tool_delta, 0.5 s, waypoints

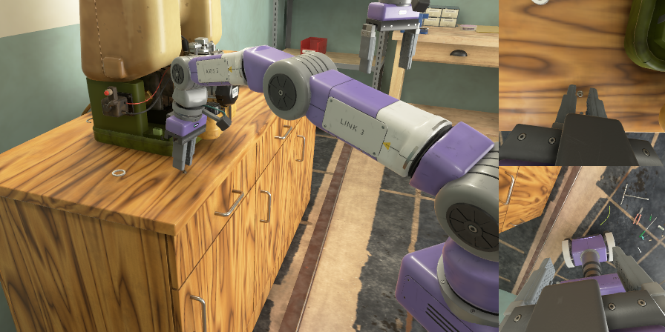R 291 201 895, 0 100 0, 92 0 39, 94. L -155 436 900, -16 98 9, 47 0 88, 20. Camera 1315, 0 44 90, 100 -1 0

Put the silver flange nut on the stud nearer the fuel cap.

R500500500 L499500513
